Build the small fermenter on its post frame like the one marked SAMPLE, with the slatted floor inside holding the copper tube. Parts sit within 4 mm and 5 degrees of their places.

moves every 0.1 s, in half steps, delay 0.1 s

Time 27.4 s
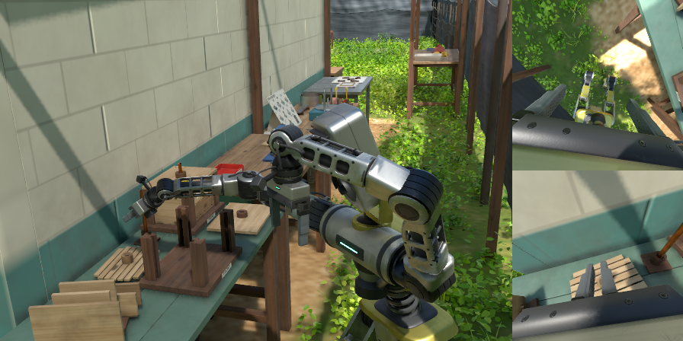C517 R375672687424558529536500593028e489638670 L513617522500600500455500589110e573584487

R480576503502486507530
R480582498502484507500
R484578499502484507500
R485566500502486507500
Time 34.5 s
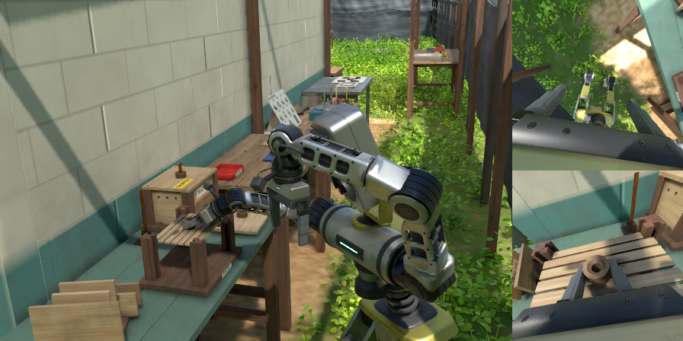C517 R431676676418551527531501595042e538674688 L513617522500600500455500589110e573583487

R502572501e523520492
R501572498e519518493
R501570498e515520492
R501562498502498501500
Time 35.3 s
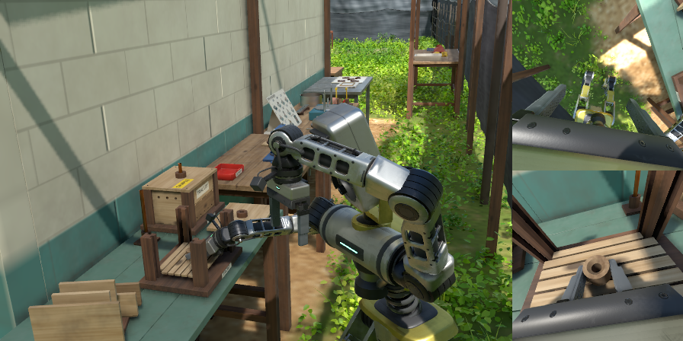C517 R431704676418550526531500595042e545682685 L513617522500600500455500589110e573584487

hold
R500502500500500500500
hold
R500500500
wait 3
R500500500500500500528
hold
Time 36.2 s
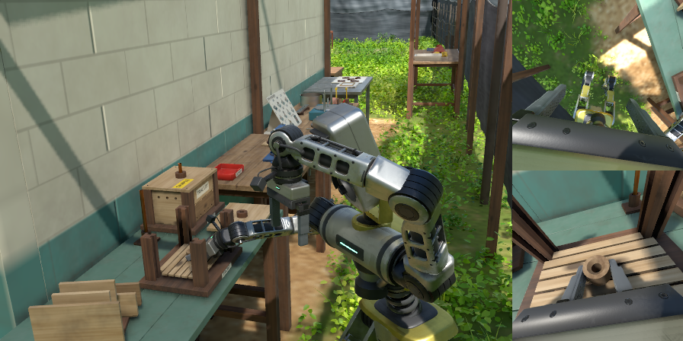C517 R431705676418550526531501595042e545682685 L513617522500600500455500589110e573584487

hold
hold
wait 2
R500490500
R500476500
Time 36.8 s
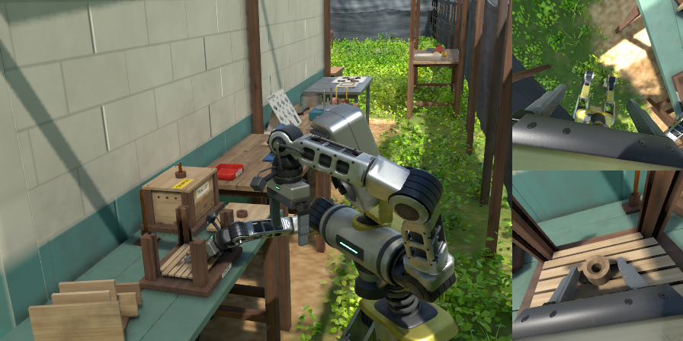C517 R431705676418550526531501595070e545682685 L513617522500600500455500589110e573584487

R500454500
R500434500
R499418498e485478510
R500410500e479480508
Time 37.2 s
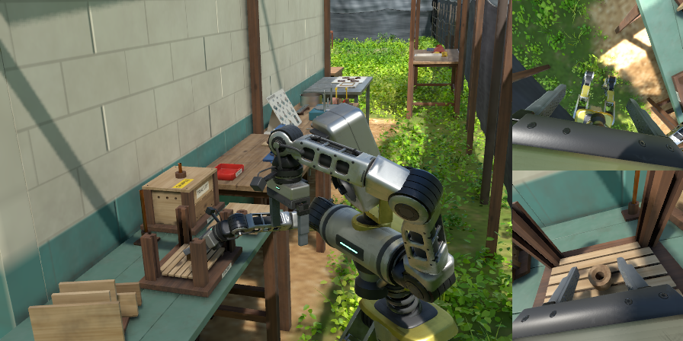C517 R431695676418550526531501595070e543678687 L513617522500600500455500589110e573584487

R500416500e479482508
R500432500e481482507
R498458499e487490502
R500482500
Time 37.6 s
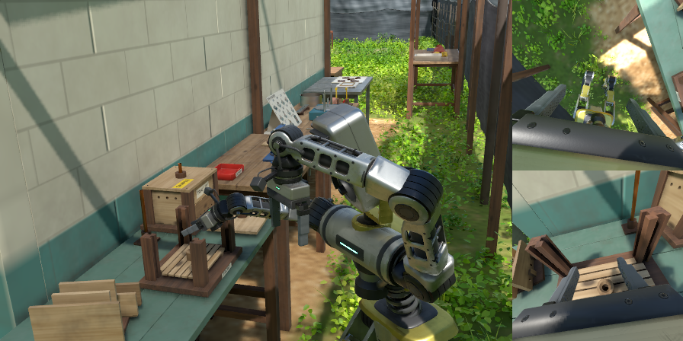C517 R431677676418550526531501595070e539674689 L513617521500600500455500589110e573584487

hold
hold
hold
R500496500 L500496500
R500484500e500484500 L500484500e500486500
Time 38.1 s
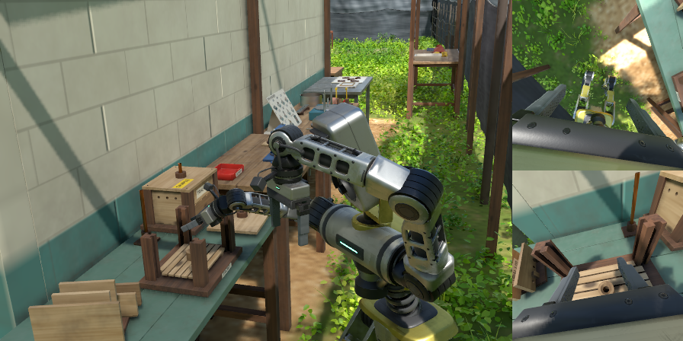C517 R431675676418550526531501595070e538674689 L513617522500600500455500589110e573583487

R500468500e500468500 L500470500e500468500
R500456500e500456500 L500456500e499458502
R500448500e498454501 L500448500e499456504
R499452502e498456501 L500450500e499458502
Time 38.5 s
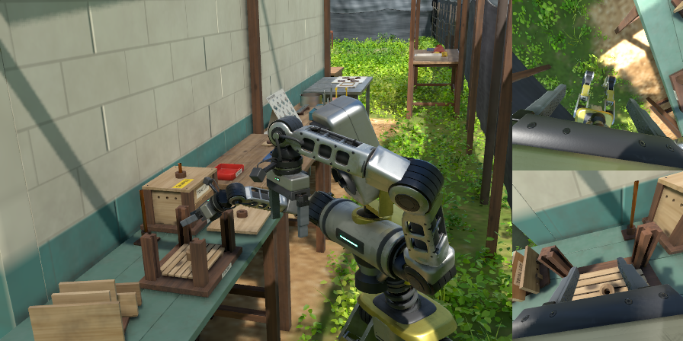C517 R431668676418550526531500595070e538667689 L513611521500600500455500589110e573578487

R499458502e500458500 L500458500e500460500
R500462500e500460500 L500462500e500460500
R500462500e500460500 L500462500e500460500
R500462500e500462500 L500462500e500460500
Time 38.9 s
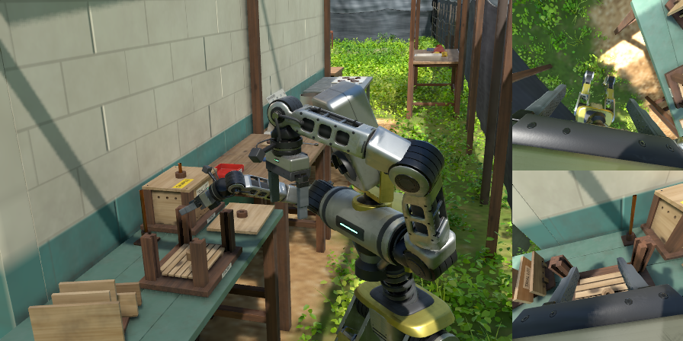C517 R431658676418550526531501595070e538658689 L513601521500600500455500589110e572568487

R500470500e502464499 L500470500e501462496
R500484500e504476499 L500484500e501474496
hold
hold
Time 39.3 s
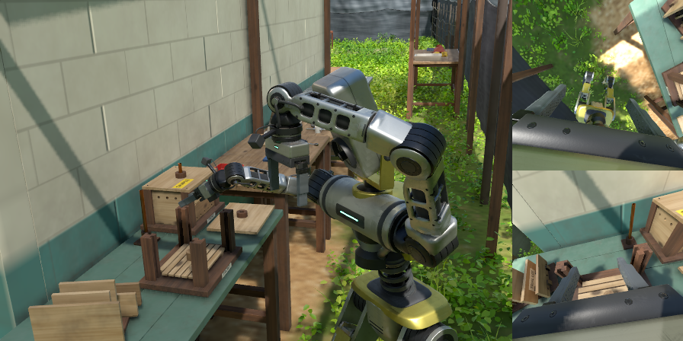C517 R431652676418550526531500595070e538650689 L513594522500600500455500589110e573561487

hold
hold
hold
B500500505
B500500518
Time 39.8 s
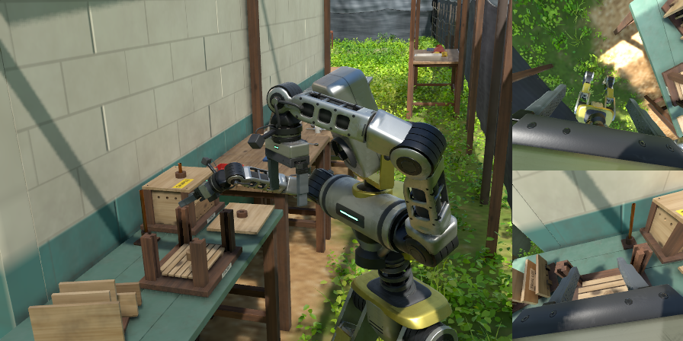C517 R431652676418550526531501595070e538651689 L513594521500600500455500589110e573561487

B500500533
R499500496 L501500498 B500500547
B500500558
R499500498 B500500565
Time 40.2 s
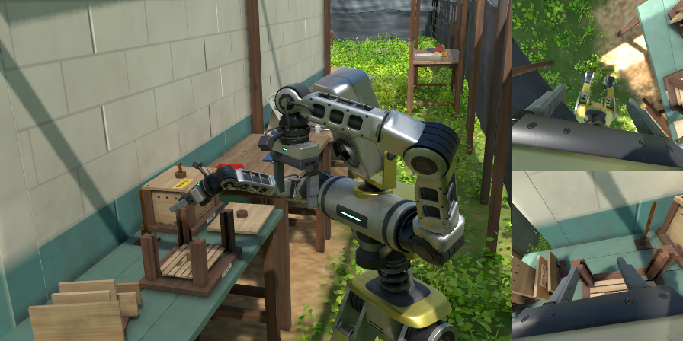C517 R423652662416550519522501598070e528650685 L518594516500600500447500585110e581561487

L502500499 B500500569
B500500568
B500500564
B500500555
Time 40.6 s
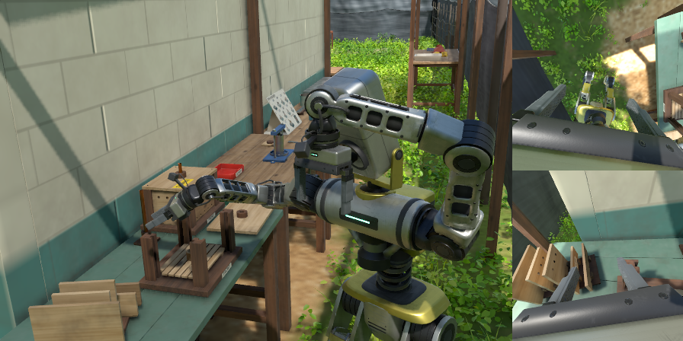C517 R408652627414550501501500600070e506650672 L532594504500600500431500572110e599561489

B500500544
L498500501 B500500530
R501500502 B500500514
R501500504 L498500501
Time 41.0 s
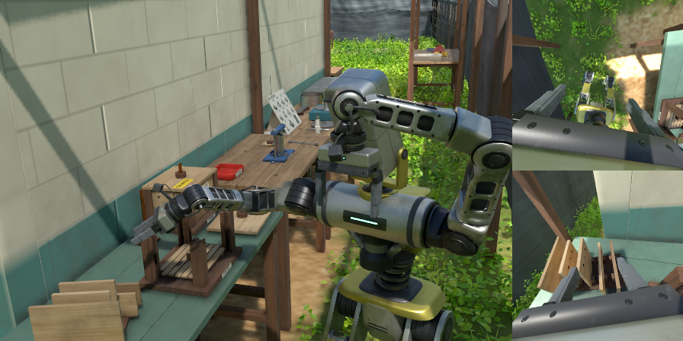C517 R402652603414550489488500599070e493650660 L542594498500600500421500562110e611561492

hold
hold
hold
R491504495502500494500
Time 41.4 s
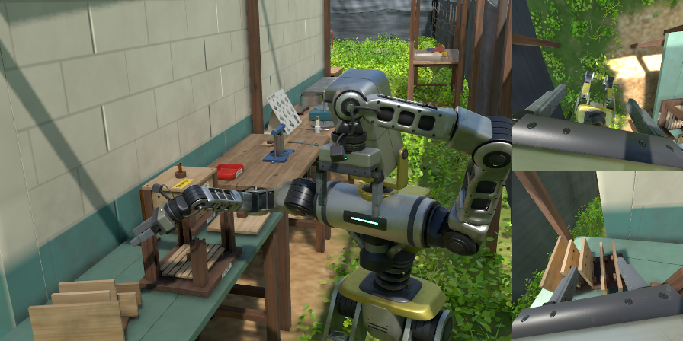C517 R402652603414550489487500599070e493650660 L542594498500600500421500561110e611561493

R479510488501502488500
R459518476502504478500
R443526467504504466468
R433530460504504457500
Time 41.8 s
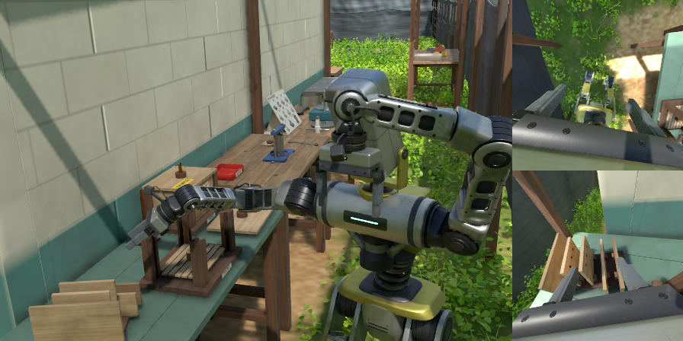C517 R398654600419559490488501599070e486645658 L543594498500600500421500561110e611561493

R429534457505506456500
R433532460504506457500
R438532463503506461500
R447530468502506465500
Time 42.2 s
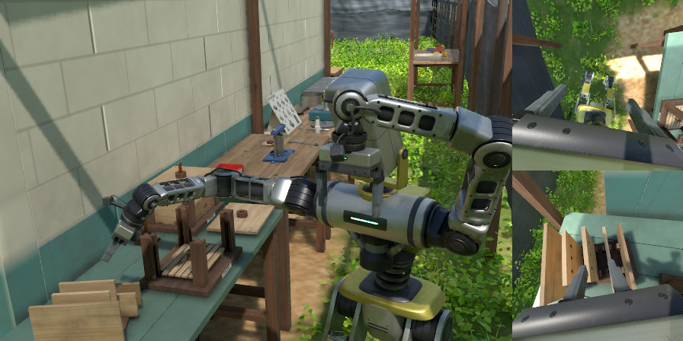C517 R382662591442582496493500600038e467625642 L542594498500600500421500561110e611561493

R456526473500504471500
R461526476499502475500e464490396
R470526481500502479500e474506403
R483528487501502484500
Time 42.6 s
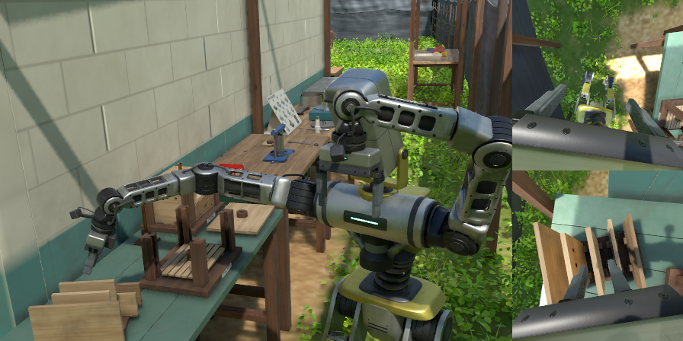C517 R372667584463593498496501600038e456615619 L543594498500600500421500561110e611561493

R491516495500502492500
R496506499
hold
hold
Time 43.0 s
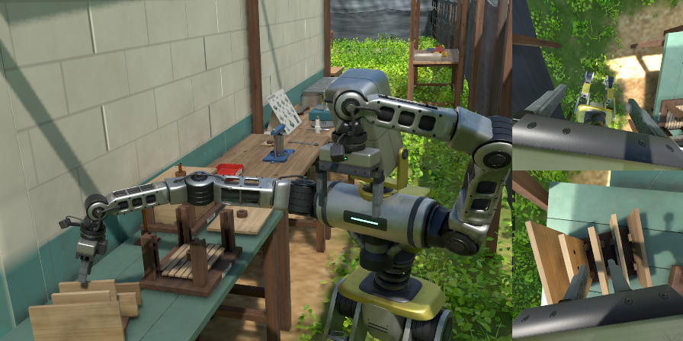C517 R370672582471596498497501600038e454617607 L542594498500600500421500561110e611561493

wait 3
R499500502
hold
hold
R499502502
R499512502
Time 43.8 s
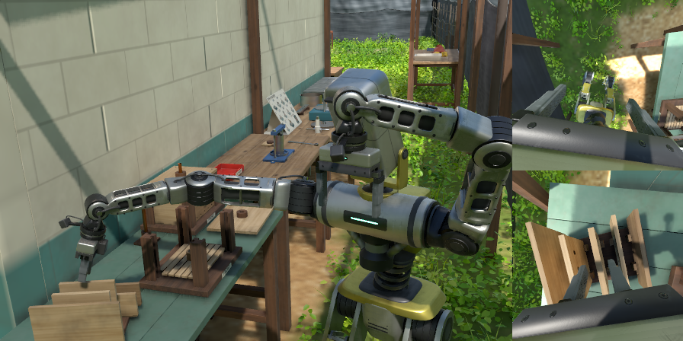C517 R369672583470595498497501600038e454617607 L542594498500600500421500561110e611561493

R499524502502500499500
R499538502
R500546500
R499542502
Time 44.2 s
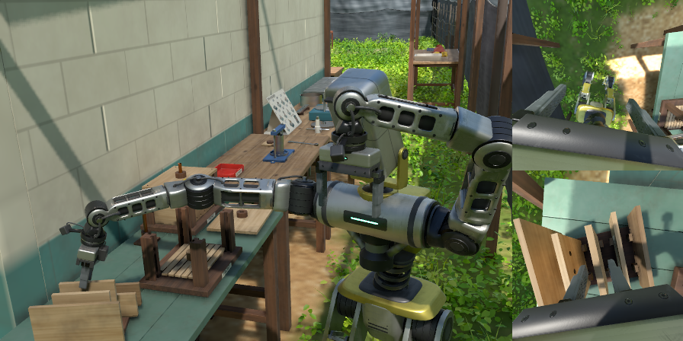C517 R369678583471596499497500600038e454619606 L542594498500600500421500561110e611561493

R500532500
R500516500
R500504500
hold
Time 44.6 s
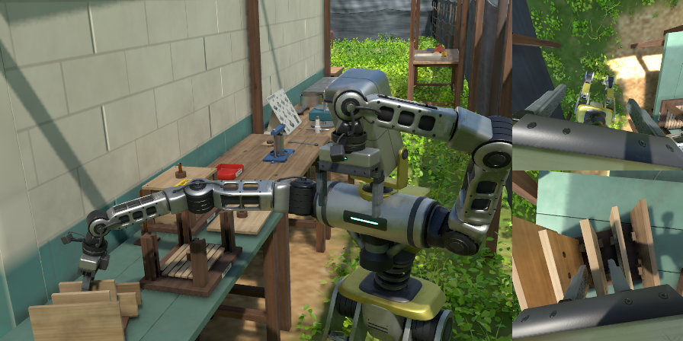C517 R369684583471596499497500600038e454622605 L542594498500600500421500561110e611561493

R500500500500500500462
hold
hold
hold
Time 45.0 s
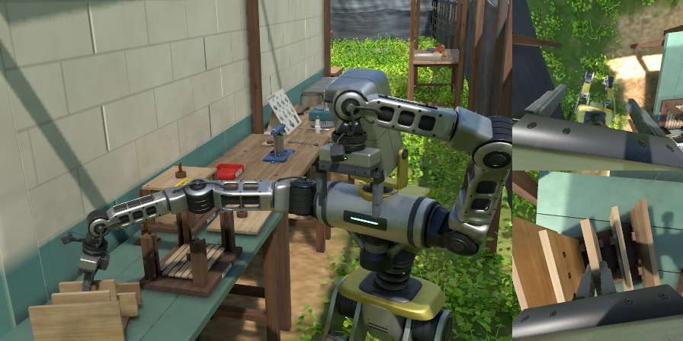C517 R369684583471596499497500600012e454622605 L542594498500600500421500561110e611561493

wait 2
R500486500
R500468500
R501440502500502500500
R506416508500504500500
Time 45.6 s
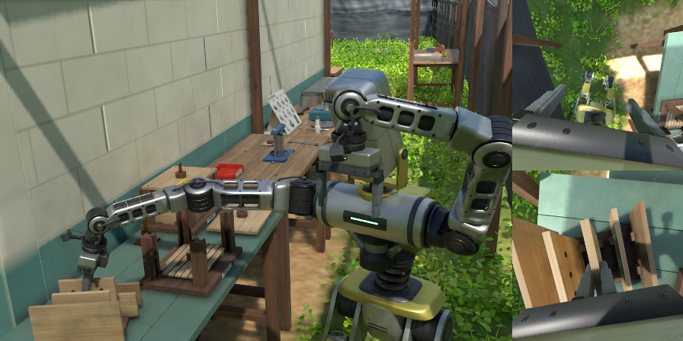C517 R369680583471596499497500600012e454621606 L542594498500600500421500561110e611561493

R514404523499506502500
R524406540499506502500
R533416558500506500500
R541428568501506498500
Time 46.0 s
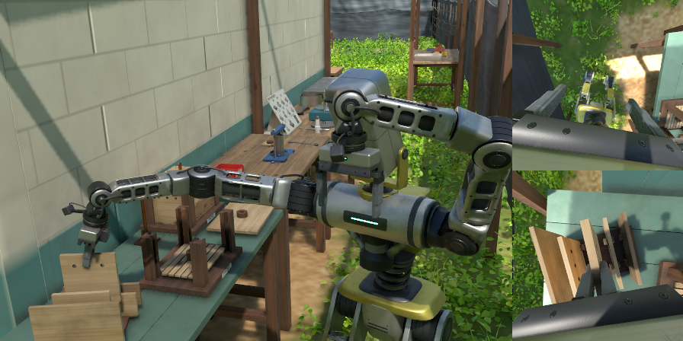C517 R372661588470595500501500600012e456613615 L542594498500600500421500561110e611561493

R545438575500506500500
R547446580500506500500
R550454585498508499500
R552458586498508499500
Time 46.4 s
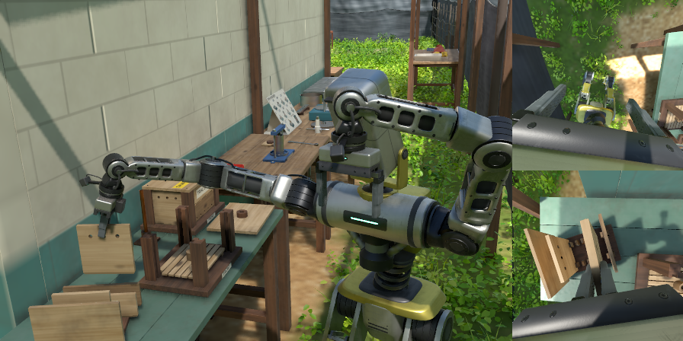C517 R382647605470595502506500600012e462614632 L542594498500600500421500561110e611561493

R551464588501506498500
R551468588502506499500
R550472585500506500500
R549476581500506500500
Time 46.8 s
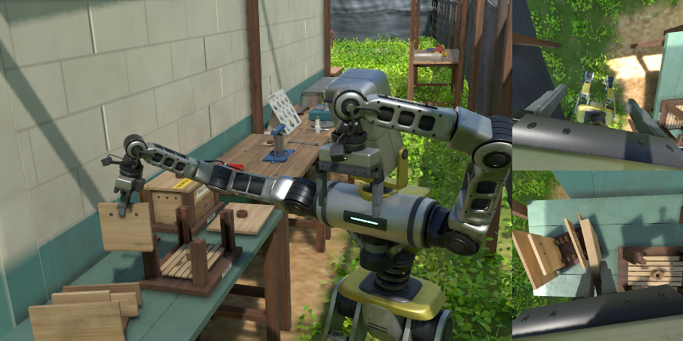C517 R393639624471596503511500599012e467623643 L542594498500600500421500561110e611561493

R539484566501504498500e518518524
R526488545501502498500e520500525
R520490533502502499500e520490525
R518492532502502501500e520490525
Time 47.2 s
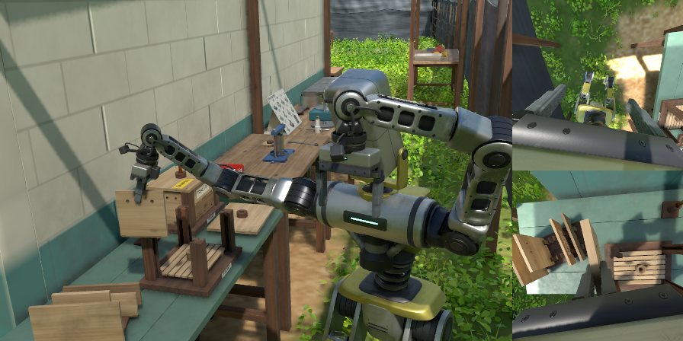C517 R402635638471596504515501599012e472628649 L542594498500600500421500561110e611561493

R520492533500502500500e520494523
R523490536500502500500e521498521
R534488556500504500500e534494533
R547486580500506500500e550490544
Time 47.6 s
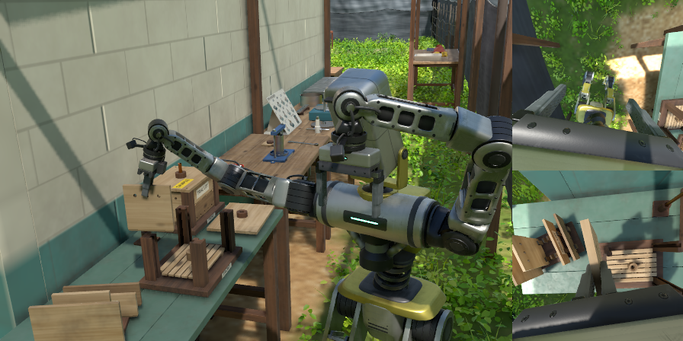C517 R406633646471596505516500599012e477627654 L542594498500600500421500561110e611561493

R556486593500506500500e554488545
R556488593500506500500e562484543 Le502500501
R554492593500508500500e569474541 Le502500501
R554492593500508500500e575464536
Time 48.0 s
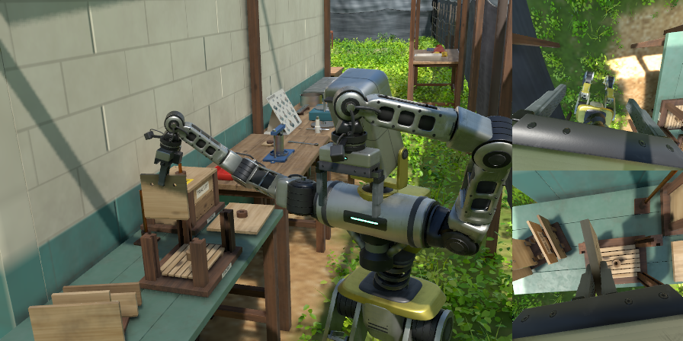C517 R417631665471596506521500598012e489624663 L542594498500600500421500561110e611561493

R556496593500506500500e576462531
R556498593500506500500e572456523
R556502593500508500500e568460516
R555506591500508500500e549478510
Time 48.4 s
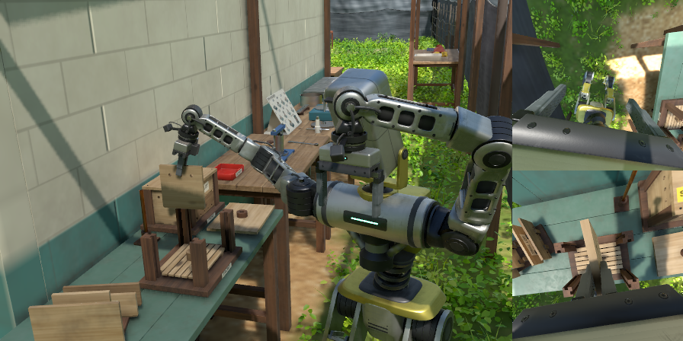C517 R429630686472596507526500597012e505615670 L542594498500600500421500561110e611561493

R550514585500506500500
R545522575500506500500
R531526551
R516524525
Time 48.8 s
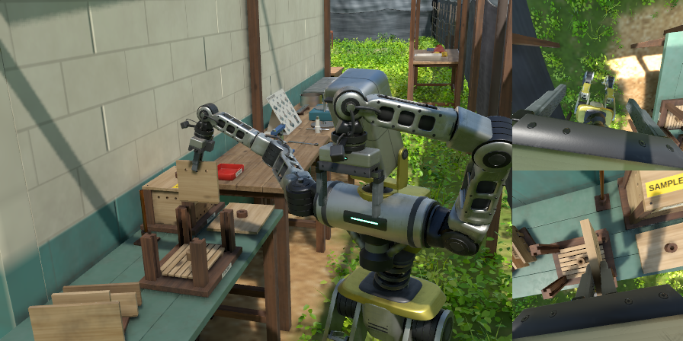C517 R440633705472596509531501595012e514613672 L542594498500600500421500561110e611561493

R506514508
hold
hold
hold
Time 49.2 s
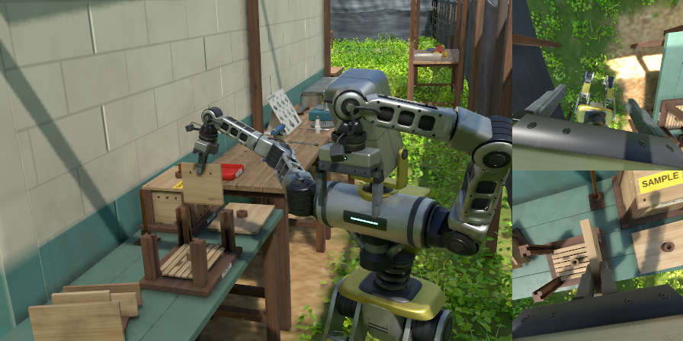C517 R443636708472596509531500595012e516615672 L542594498500600500421500561110e611561493

R498498499
hold
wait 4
R502498499
hold
